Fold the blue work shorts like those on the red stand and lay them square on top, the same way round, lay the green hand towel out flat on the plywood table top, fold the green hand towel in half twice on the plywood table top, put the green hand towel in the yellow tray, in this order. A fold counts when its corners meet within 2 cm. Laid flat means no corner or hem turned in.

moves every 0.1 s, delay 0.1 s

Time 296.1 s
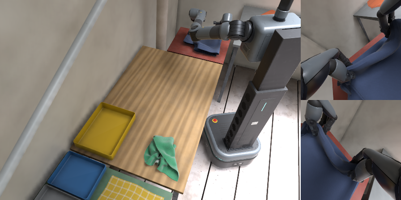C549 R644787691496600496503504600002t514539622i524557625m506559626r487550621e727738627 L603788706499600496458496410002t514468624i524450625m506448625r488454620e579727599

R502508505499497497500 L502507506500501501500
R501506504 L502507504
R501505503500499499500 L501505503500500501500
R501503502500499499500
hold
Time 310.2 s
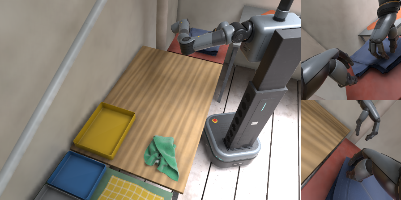C549 R613790653495600502410495544019t519541621i526570625m506583624r483591621e726736628 L574774662518594529451534420036t516480624i526427625m506427625r485426621e557714545

R506486499500507500500t498468506i502518502m500505501r501490500 L496515490509500494500
R505490500500506500500 L497511493507500496500
hold
hold
hold
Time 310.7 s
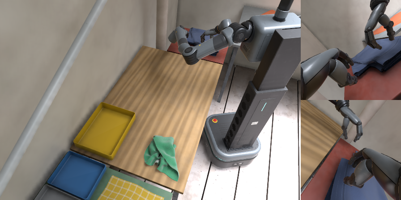C549 R615783652495600503415495552044t517517624i526578625m506578624r485578621e728736628 L572780659525587542455549425036t516480624i526427625m506427625r485426621e562727539

R503498500500502500500t500499500 L500502499502500499500
R506496500500504500500 L499505497503500498500
R510495501500506500500 L499508495505500497500
R512495502500508501500 L499510495506500496500
R514494502500509501500 L499512494507500496500
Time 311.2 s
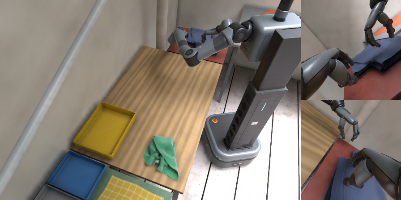C549 R617782653495600503418495557046t517515624i526578625m506578624r485578621e730737628 L572782658528585545456553428036t516480624i526427625m506427625r485426621e565731538

R515492502500510500500 L499514494508500496500
R516492502501511500500 L499514493509500495500
R516492502501511500500 L498514493509500495500
R515493501500510500500 L498513494508500495500
R513493502500509500500 L499511495507500496500
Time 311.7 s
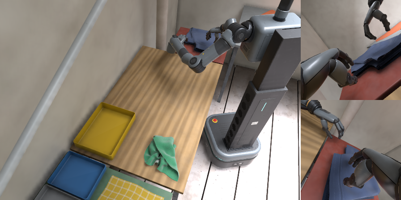C549 R625778654495600505430493571046t517515624i526578625m506578624r485578621e735740626 L571788655534574558461567437036t516480624i526427625m506427625r485426621e575743536

R510495502500507500500 L499509496505500497500
R507497501500504499500 L500507497503500498500
R504498500500502499500 L500503499
L500501500501500499500
hold
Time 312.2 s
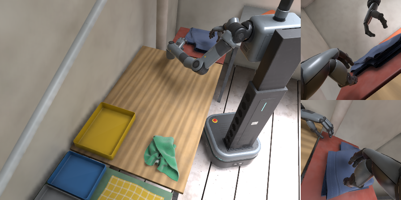C549 R630776654496600505438493579046t517515624i526578625m506578624r485578621e737741625 L571792654538567564465574443036t516480624i526427625m506427625r485426621e580748538

hold
L501498502499500501500
L502497505498500501500
L503496508497500502500
L504495510496500502500
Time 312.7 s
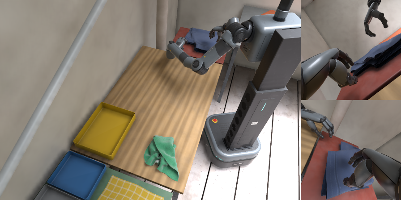C549 R630776654496600505439493579046t517515624i526578625m506578624r485578621e737741625 L571792655538568563465574442036t516480624i526427625m506427625r485426621e579748539

L504494512496499502500e490491503
L505495513496499503500
L506495514495499503500
L506495514495499503500
L506494514495499503500
